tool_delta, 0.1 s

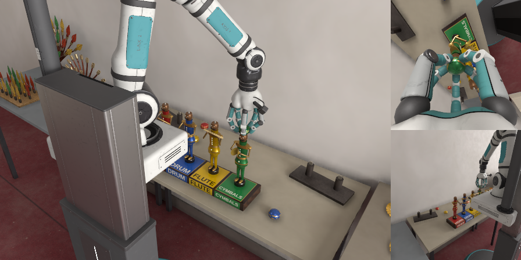R 166 619 995, 0 100 0, -85 1 52, 34, tips 0 -23 146, 23 -7 145, 15 21 147, -15 21 146, -24 -7 145. Base. Camera 905, 0 53 85, 100 0 0

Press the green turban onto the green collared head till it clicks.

R499500508500500500485t500526485i469512479m478469474r520470477l531512479 B500500500
